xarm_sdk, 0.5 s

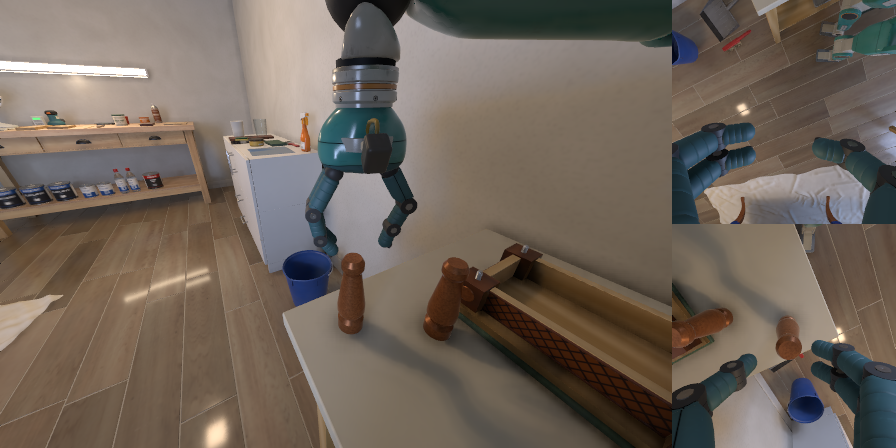R 441 -28 919, 0 -1 -100, -9 100 -1, 52, tips 0 -35 146, 12 34 146, -12 34 147. L 362 302 1105, 0 0 -100, -100 -4 0, 48, tips 0 33 130, 12 -32 131, -12 -32 130. Base. Head 0 28. Camera 199 0 1068, 88 0 -47, 0 -100 0
right.set_servo_cartesian([441.2, -28.0, 919.0, -179.3, -0.1, -174.8])
right.set_gripper_position(351)
right.move_thumb(0.0, -35.0, 145.7)
right.move_index(11.5, 34.2, 146.5)
right.move_middle(-11.5, 34.1, 146.6)
left.set_servo_cartesian([361.6, 301.8, 1104.7, -179.7, 0.2, -87.7])
left.set_gripper_position(325)
left.move_thumb(0.0, 33.1, 129.8)
left.move_index(11.5, -32.4, 131.1)
left.move_middle(-11.5, -32.1, 130.4)
base.move(0.0, 0.0, 0.0)
head.move(0.0, 28.0)

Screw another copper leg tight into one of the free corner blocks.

right.set_servo_cartesian([442.4, -25.0, 907.6, -179.7, -0.2, -174.7])
right.set_gripper_position(352)
right.move_thumb(0.0, -35.0, 145.8)
right.move_index(11.5, 34.7, 146.5)
right.move_middle(-11.5, 34.2, 146.5)
left.set_servo_cartesian([361.6, 301.9, 1104.5, -179.8, 0.1, -87.6])
left.move_thumb(0.0, 33.3, 129.7)
left.move_index(11.5, -32.6, 131.1)
left.move_middle(-11.5, -32.6, 131.2)
